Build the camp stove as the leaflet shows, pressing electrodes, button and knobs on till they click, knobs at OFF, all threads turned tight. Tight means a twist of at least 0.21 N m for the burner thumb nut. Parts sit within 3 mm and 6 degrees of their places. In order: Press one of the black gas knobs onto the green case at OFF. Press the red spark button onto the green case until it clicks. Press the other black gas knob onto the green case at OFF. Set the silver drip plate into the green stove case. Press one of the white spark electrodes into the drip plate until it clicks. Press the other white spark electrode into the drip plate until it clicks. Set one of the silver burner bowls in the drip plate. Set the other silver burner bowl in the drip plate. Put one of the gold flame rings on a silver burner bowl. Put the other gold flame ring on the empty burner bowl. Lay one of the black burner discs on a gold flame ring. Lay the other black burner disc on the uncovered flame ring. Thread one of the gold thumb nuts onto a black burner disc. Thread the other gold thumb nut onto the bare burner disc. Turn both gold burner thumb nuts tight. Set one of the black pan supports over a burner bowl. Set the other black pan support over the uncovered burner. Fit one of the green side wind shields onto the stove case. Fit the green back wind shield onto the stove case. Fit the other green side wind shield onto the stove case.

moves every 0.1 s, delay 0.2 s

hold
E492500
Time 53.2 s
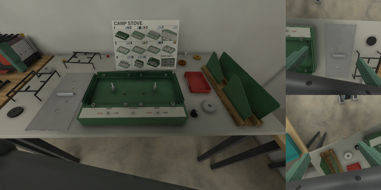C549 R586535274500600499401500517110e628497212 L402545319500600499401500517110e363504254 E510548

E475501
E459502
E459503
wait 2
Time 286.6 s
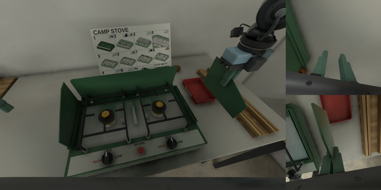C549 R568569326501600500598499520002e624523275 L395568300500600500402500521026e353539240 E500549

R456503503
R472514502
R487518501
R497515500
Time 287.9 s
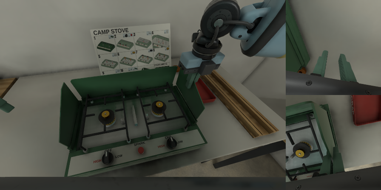C549 R542574327500600498598500520002e608521289 L395569300500600500402500521026e353539240 E500549

R498504500
R497502500
R497501501
R497501502
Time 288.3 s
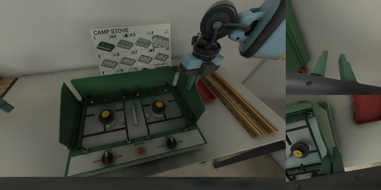C549 R542576327499600495598502521002e608523289 L395569300500600500402500521026e353539240 E500549

R499502502
R500503502
R499507502500500500500
R497511500501500499500
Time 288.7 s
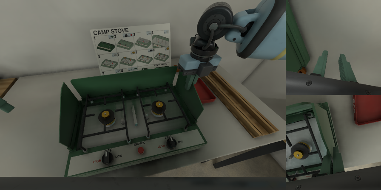C549 R542577328500600495598501521002e607523290 L395569300500600500402500521026e353539240 E500549

R498512498503500500500
R499510497505500501500
hold
R498502499
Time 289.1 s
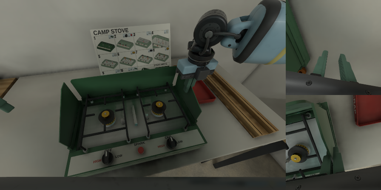C549 R541581328501600496598500521002e607525291 L395569300500600500402500521026e353539240 E500549

hold
hold
R499503500500500502524
hold
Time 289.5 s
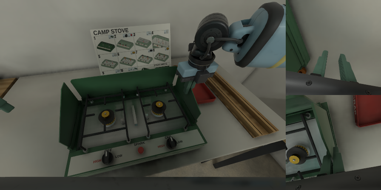C549 R541582327501600500598499521002e607525290 L395569300500600500402500521026e353539240 E500549

R499502500
hold
R500493499
R500481499
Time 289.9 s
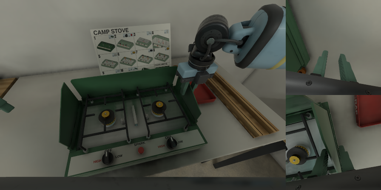C549 R541582327500600499598500521026e608525290 L395569300500600500402500521026e354539240 E500549

R500467500e498482496
R500458500
R506457496
R518462491
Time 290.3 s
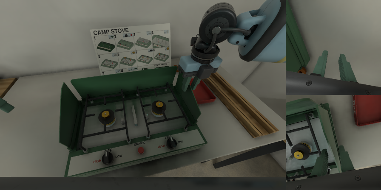C549 R541574327499600500598501521026e608521289 L395569300500600500402500521026e353539240 E500549

R533474485
R546490478
R552504475
R555512474e541516458
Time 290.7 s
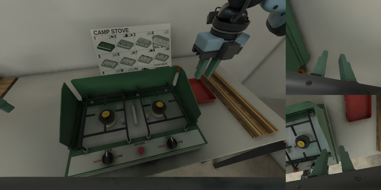C549 R549559324499600500598501521026e613516283 L396569300500600500402500521026e354539240 E500549

R555515474499500500500
R554515474
R553515475
R552515475
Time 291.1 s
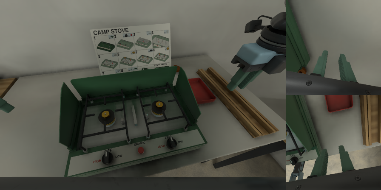C549 R572562313499600500598501521026e631523265 L395569300500600500402500521026e353539240 E500549

R545513478500500500500
R533510484
R520506491499500500500
hold
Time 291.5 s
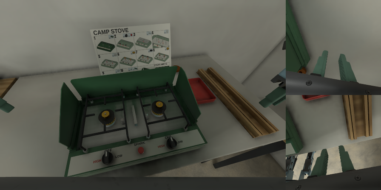C549 R594568302499600500598501521026e641534244 L395569300500600500402500521026e353539240 E500549

R501500500
hold
hold
L506490503500504500500
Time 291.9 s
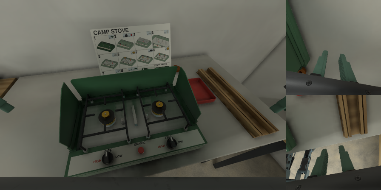C549 R599570299499600500598501521026e643536240 L395569300500600500402500521026e354539239 E500549

L514481507500508500500
L530480515500515500500
L545483521500521500500
L553487525500522500500
